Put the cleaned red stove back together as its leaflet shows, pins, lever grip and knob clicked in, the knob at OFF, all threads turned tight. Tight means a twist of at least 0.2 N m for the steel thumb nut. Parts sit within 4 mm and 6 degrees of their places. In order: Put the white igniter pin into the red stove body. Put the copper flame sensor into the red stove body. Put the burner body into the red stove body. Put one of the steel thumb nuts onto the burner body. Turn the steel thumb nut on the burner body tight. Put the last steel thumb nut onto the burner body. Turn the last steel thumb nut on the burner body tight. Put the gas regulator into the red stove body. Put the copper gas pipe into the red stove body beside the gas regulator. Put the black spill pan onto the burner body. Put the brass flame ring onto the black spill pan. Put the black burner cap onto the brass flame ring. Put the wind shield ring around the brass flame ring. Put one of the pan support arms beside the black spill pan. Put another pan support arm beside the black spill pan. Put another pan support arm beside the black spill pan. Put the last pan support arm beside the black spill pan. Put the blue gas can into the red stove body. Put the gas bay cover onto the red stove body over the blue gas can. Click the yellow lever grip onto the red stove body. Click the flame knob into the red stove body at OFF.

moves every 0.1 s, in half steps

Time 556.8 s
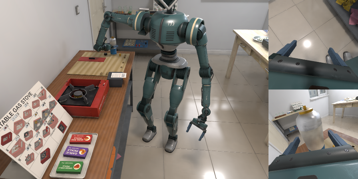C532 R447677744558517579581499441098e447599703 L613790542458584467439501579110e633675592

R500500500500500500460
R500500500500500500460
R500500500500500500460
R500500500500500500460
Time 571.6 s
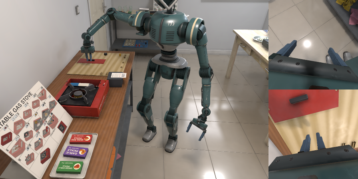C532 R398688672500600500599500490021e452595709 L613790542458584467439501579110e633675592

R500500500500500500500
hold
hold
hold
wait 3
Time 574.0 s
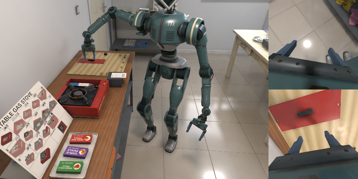C532 R397688683500600500599500490076e455592712 L613790542458584467439501579110e633675592

R496508585
R495508573
R494506556
R497504530
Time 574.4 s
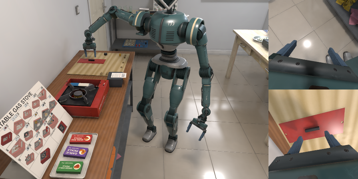C532 R396690700500600500600500490076e457592713 L613790542458584467439501579110e633675592

R499500512
hold
R500500500
hold
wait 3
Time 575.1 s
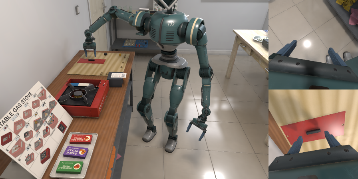C532 R396690702500600500599500490076e457592714 L613790542458584467439501579110e633675592

hold
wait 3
R500528500498500500500
R500554500
R499556498
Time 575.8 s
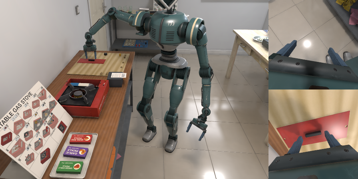C532 R396697702501600500599499490076e455594712 L613790542458584467439501579110e633675592

R498542500500502502500
R500522500
R502508500500500500500
hold
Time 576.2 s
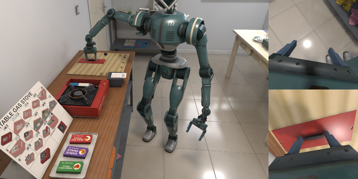C532 R396701702500600499599500489076e453597710 L613790542458584467439501579110e633675592

R500500500500500500460
R500498500500500500460
R500498500500500500460
R500500500500500500460
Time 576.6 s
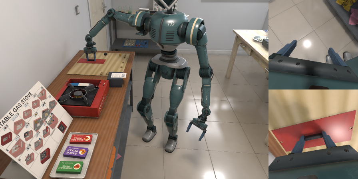C532 R396701702500600499599500489060e453596710 L613790542458584467439501579110e633675592

R500500500500500500490
R500500500500500500490
R500500500500500500490
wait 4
R502474482
R504448460
R505446429
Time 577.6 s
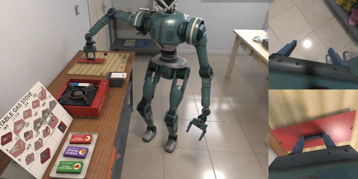C532 R396696698500600499599500489059e454594711 L613790542458584467439501579110e633675592

R507462405
R506472390
R509472389
R509472389
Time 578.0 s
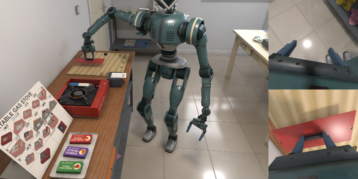C532 R398689677500600500599500489059e453593710 L613790542458584467439501579110e633675592

R508474391
R508474391
R508474391500498500500
R508472391
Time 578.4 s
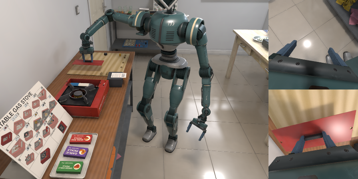C532 R400683654500600500599500490059e448598704 L613790542458584467439501579110e633675592

R509474389
R509476389
R509478389
R508480391
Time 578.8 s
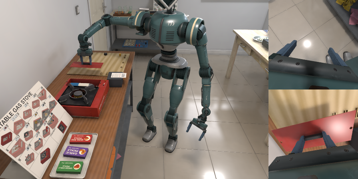C532 R402678633500600500600500490059e441605693 L613790542458584467439501579110e633675592

R509480389e469524424
R509482389e473520417
R509480389
R511484389
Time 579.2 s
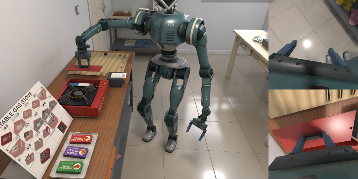C532 R404674607500600500600500490059e435610675 L613790542458584467439501579110e633675592

R509482389
R509482389
R509480389
R509482389500498502500
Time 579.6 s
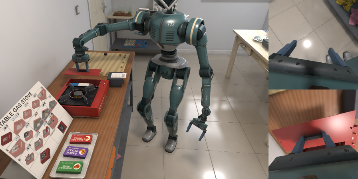C532 R406670584501600500600499490059e434613654 L613790542458585467439501579110e633675592

R509482389
R509484389
R508490391
R506504407
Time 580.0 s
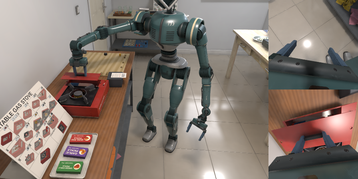C532 R408667560500600500600500491059e440613629 L613790542458585467439501579110e633675592

R505514429
R501512463
R499504487
hold
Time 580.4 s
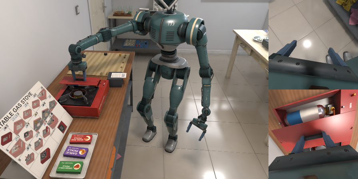C532 R409669551500600500600500491059e446612616 L613790542458584467439501579110e633675592

hold
hold
hold
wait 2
R500500525
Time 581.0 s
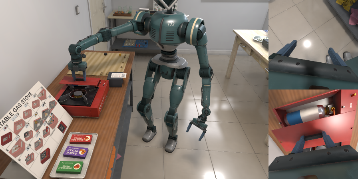C532 R409669551500600500600500491059e446612616 L613790542458584467439501579110e633675592

R502500550500500498500e462504571
R502504566
R506510561
R504522544500498498500
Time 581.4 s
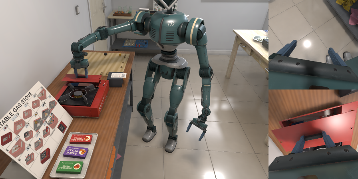C532 R409671564500600500600500491059e439614632 L613790542458584467439501579110e633675592

R502534525
R501540513
R501536506
R499526504
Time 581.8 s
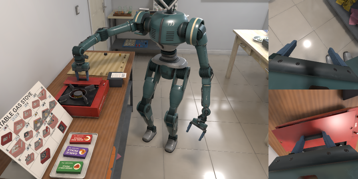C532 R409679566501600500600499492059e438617636 L613790542458584467439501579110e633675592

R500520500
R500518498
R500516500
R500510500
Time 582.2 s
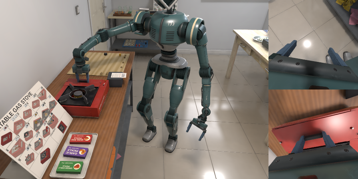C532 R409682566501600500600499492059e438619635 L613790542458584467439501579110e633675592

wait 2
R500504500
R500502500500500498510
R500502500500500498507
hold
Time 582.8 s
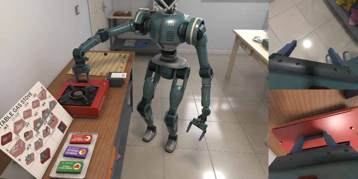C532 R409682566501600500600499492066e439619635 L613790542458584467439501579110e633675592

hold
hold
hold
R500484500
R503468503
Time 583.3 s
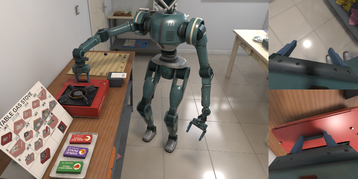C532 R409681566501600500600499492066e439619635 L613790542458584467439501579110e633675592

R520468519
R539480534e484488558
R556494551500502500500
R564498557500502500469
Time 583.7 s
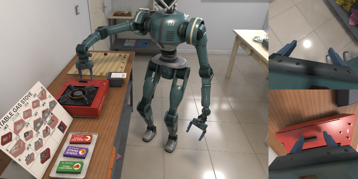C532 R416676572501600500600499491066e436616646 L613790542458584466439501579110e632675592

R563502554
R551500543
R529500526
hold
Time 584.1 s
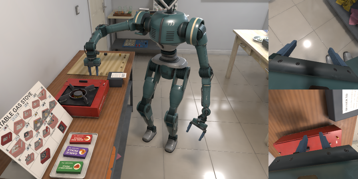C532 R427676582501600500600499491036e434616657 L613790542458584466439501579110e632675592

hold
R500500498500500500500
hold
hold
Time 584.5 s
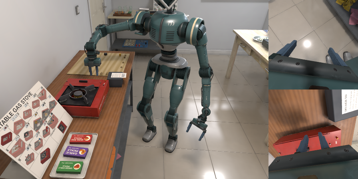C532 R427676582501600500600499491035e434616657 L613790542458584467439501579110e632675592

hold
B498499500
B493497500
B486493500
R500500502 B478488500
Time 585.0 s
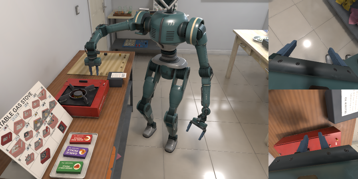C532 R427676584501600500600499491035e435616660 L613790545458585467439501579110e633675595

B471484500
B464481500
B457478500
B451475500
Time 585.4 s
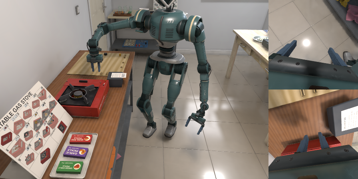C532 R428676601501600500600499491035e436616676 L614790561458585467439501579110e634675611

B447473500
B444471501
B440469501
B437467500
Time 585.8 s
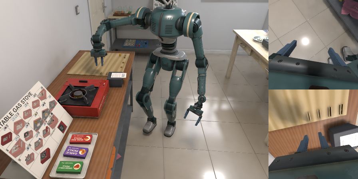C532 R431676627501600500600499491035e438616702 L617790588458584467439501579110e636675637

B436467500
B435467500
B436467500
B437467500
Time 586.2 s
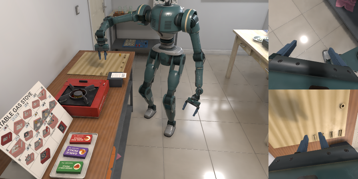C532 R433676658501600500600499491035e441616733 L619790618458584466439501579110e639675668

B439468501
B442470501
B446472500
B451475500
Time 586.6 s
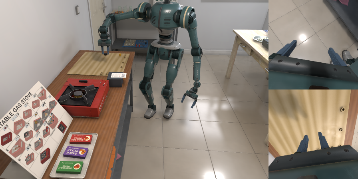C532 R436676685501600500600499491035e443616761 L622790646458584466439501579110e641675696

B456477500
B463480500
B469484500
B476488500
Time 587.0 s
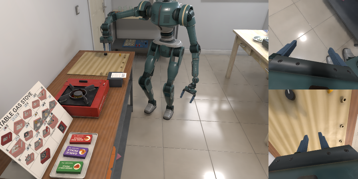C532 R437676704501600500600499491035e445616779 L623789665458584466439501579110e643675714

B483492500
B492495500
hold
hold
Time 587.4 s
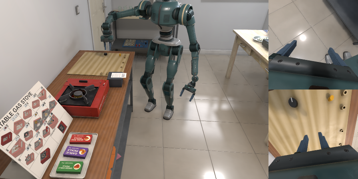C532 R437676709501600500600499491035e445616784 L624790670458584466439501579110e643675720

hold
hold
hold
hold
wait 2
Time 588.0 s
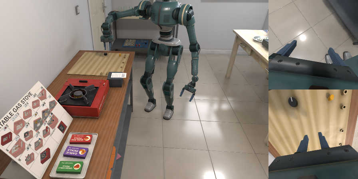C532 R437676709501600500600499491035e445616784 L624790670458584466439501579110e643675719

hold
R524512520
R547522543
R564530559500502500500
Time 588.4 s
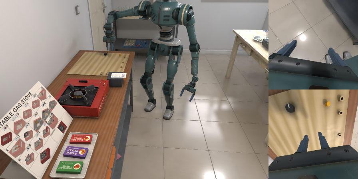C532 R444679714500600500600500491035e445616788 L624790670458584466439501579110e643675719

R569534562
R573536563500502500500
R573534563
R564530557
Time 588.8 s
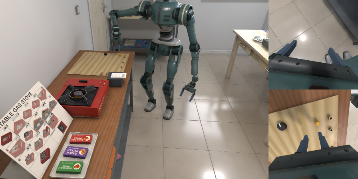C532 R459686728500600500599500490035e446616800 L624790670458584466439501579110e643675719

R551524545502502500500
R529514526
hold
hold
hold
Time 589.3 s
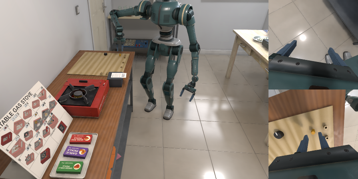C532 R464689733500600500599500489035e447616804 L624790670458584466439501579110e643675719

hold
hold
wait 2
R498528500498500500500
R496554499
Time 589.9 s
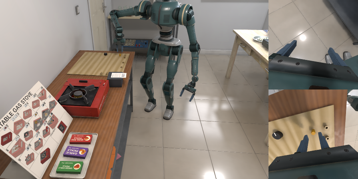C532 R464693732500600500599500489035e447617804 L624790670458584466439501579110e643675719

R498558500
R499542498
R500524500
hold
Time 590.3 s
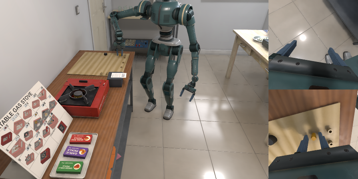C532 R463700732500600500599500489035e448620802 L624790670458584466439501579110e643675719

hold
R500498500500500500465
hold
hold
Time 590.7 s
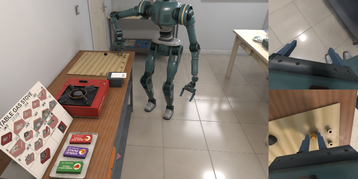C532 R463700732500600500599500489022e448620802 L624790670458584466439501579110e643675719

hold
hold
hold
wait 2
R497480472e495498478
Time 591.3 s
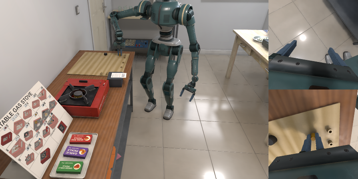C532 R463700732500600500599500489015e448620802 L624790670458584466439501579110e643675719

R494462443500498500500e492502457
R492454416e492508432
R493460405e495514419
R491460397e499512411
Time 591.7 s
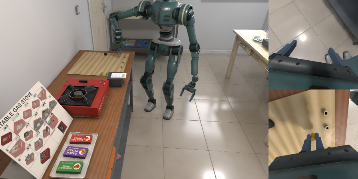C532 R462692717500600500599500490015e446622789 L623790670458584466438501579110e643675719

R489462396500498500500e505508406
R489460394e509500405
R491462397
R491462397
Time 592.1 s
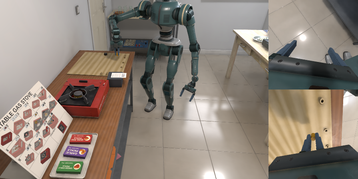C532 R460683695501600500600499491015e448622769 L624790670458584466439501579110e643675719

R489462396500498502500
R489460396
R490460399
R492466409
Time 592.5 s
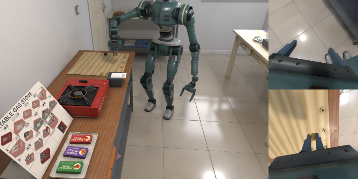C532 R458675673500600500600500492015e455619749 L624790670458584466439501579110e643675719

R494474426
R494484459
R495494486
R498500500
